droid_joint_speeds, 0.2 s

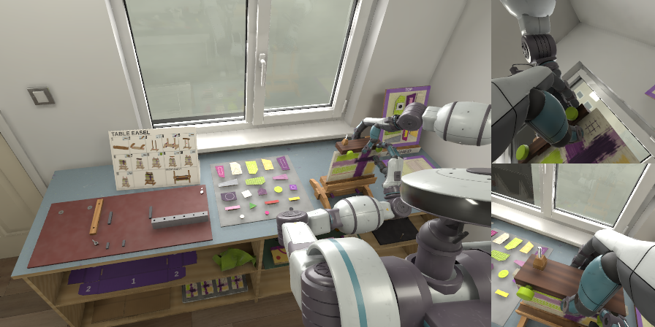R joints 137 52 -122 101 89 -35 50, 797 -193 323, -5 34 -94, 99 14 0, 54, tips 19 15 153, 29 88 154, 6 89 154. L joints 75 -1 -86 85 -70 -86 80, 747 -269 305, 98 16 -8, -10 16 -98, 39, tips 21 -29 153, 34 -88 155, 8 -89 155. Torso joints 477. Base. Camera -179 419 1112, 74 -8 -67, -9 -100 2

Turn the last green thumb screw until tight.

[0.00, 0.00, 0.00, 0.00, -0.01, 0.00, 0.01, 0.67, 0.000, 0.000, 0.000, 0.000, 0.000, 0.000, 0.000, 0.000, 0.000, 0.05, -0.11, 0.03, -0.07, 0.04, 0.02, -0.05, 0.70, 0.000, 0.000, 0.000, 0.002, 0.006, -0.005, 0.000, 0.000, 0.000, -0.001, 0.000, 0.000, 0.00]
